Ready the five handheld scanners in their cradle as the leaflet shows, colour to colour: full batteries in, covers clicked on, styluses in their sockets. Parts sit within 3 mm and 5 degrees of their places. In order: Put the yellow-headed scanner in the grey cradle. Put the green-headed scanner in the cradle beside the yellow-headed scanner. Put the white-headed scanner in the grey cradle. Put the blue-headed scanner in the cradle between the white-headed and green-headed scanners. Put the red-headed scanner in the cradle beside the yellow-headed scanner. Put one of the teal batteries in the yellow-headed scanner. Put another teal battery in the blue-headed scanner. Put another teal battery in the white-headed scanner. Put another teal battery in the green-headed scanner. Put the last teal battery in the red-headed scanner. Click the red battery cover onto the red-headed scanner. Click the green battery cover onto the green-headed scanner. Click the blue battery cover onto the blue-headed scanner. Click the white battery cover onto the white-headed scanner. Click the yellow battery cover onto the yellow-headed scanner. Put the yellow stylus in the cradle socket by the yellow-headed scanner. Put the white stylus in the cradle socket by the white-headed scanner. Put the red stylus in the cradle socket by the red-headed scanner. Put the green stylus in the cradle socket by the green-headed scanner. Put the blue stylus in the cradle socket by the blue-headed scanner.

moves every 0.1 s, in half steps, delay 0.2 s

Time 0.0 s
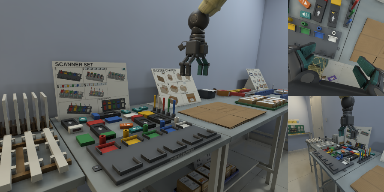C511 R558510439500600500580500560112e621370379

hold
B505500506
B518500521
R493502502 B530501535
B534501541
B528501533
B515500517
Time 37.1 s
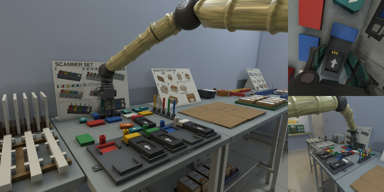C511 R453567475499600500446499584065e546451426

hold
R498496499
R500478497
R504456495500502500500
R521434486500510500500
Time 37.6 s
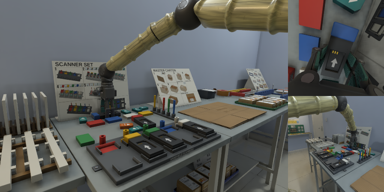C511 R453565475499600500446500584057e546449425

R540430470500518500500
R558446456500528500500
R571472448498534499500
R575490446498536499500
R575496446498536499500e536432485
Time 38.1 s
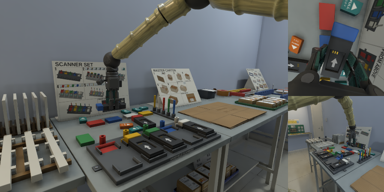C511 R463552468499600501461499592057e553431424

R575498443498536499500e532438481
R575498443498536499500e525438476
R575498443498536499500
R575498443498536499500
R575498443498536499500
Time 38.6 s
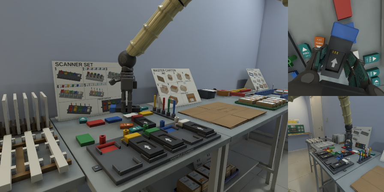C511 R485551451499600501498499600057e563408417

R573498445498536499500
R573498445498536499500
R575498443500536497500
R575498443500536497500
R573498445500536500500
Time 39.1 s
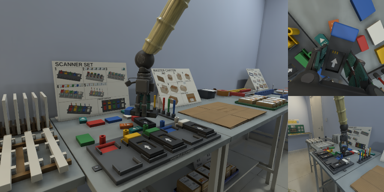C511 R506552435499600500532500595057e565394406

R573498445500536500500
R575498446498536499500
R573498445498534499500
R573502445498534499500
R569506447498534499500
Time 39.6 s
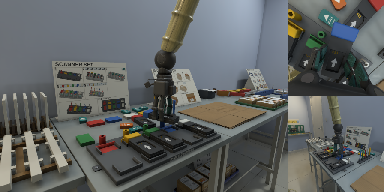C511 R525552422499600500560500580057e566385396

R564514451498532499500
R544522468501522498500
R522528484501510498500
R506520492
hold
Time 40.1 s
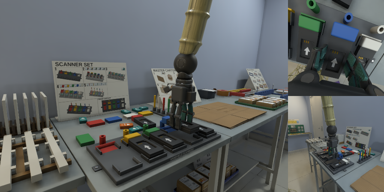C511 R541557409499600500579500561057e563383391

R501498498
hold
hold
hold
hold
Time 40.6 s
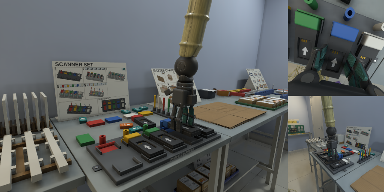C511 R541558409500600500579500561057e563383391

R500504497499502502500
R500510497
R501516498
R500516500
R500514500
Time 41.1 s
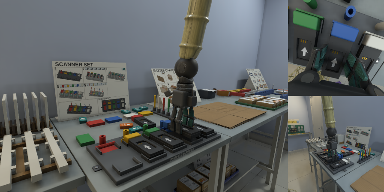C511 R541560409499600500580501560057e562385393

R500512500
R500510500
R498506499
R498502499
hold
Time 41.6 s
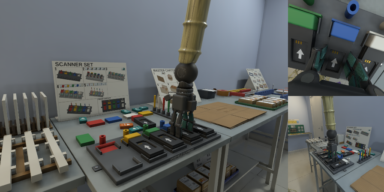C511 R541564409499600500580501560057e559388395

hold
hold
R501502498500500500511
hold
hold
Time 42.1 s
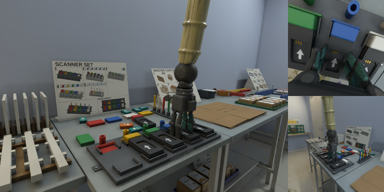C511 R541564409499600500580501560060e559388394

R500500500
R500496500
R500482500
R497466500
R491466508
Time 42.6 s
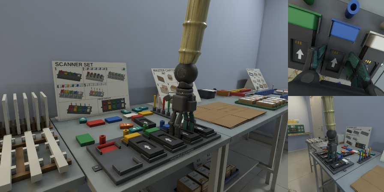C511 R541562409499600500580501560069e560387394

R481474518500502500503
R461484538498504499500
R444492558498504499500
R435496567500506500500
R432496571500506500500e494526525
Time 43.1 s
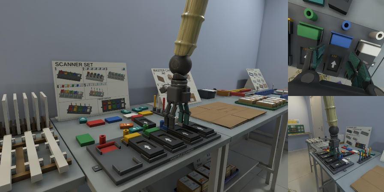C511 R533556417500600499581501558072e563385394

R432498571502506501500e491530528
R431498573502506501500e485530524
R432498571500506500500
R430498570502506501500
R437502565502504501500
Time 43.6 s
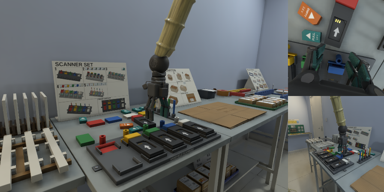C511 R514555437500600499585501553072e560393401

R447506555502504501500
R462512537
R481516518
R494512505
hold
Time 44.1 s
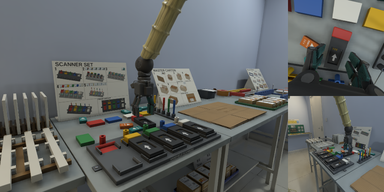C511 R502557450500600499586501551072e555401405

hold
hold
hold
R502510501
R502520501
R502530501
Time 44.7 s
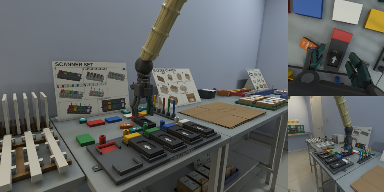C511 R501559450499600500586501551071e554403406

R500532500
R500528497
R498518499
R500508500
hold
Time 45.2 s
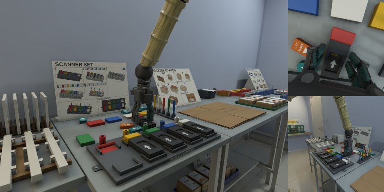C511 R502566450499600500586501551072e551408408

R500500500500502500476
hold
hold
hold
hold
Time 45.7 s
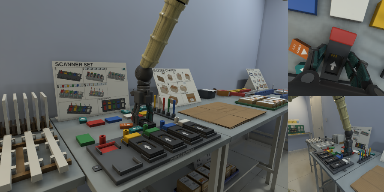C511 R502567451499600500587501550058e551409408

R501500498e516502515
Re531504528
Re538506533
Re538510536
Re538512536
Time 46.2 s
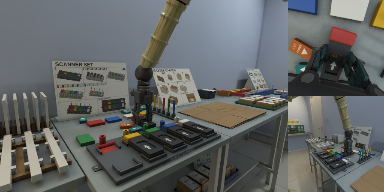C511 R502567450499600500587501550057e557409413

R500502500e539512534
Re542516537
Re542518537
R498486499e536506525
R500466497e526484505
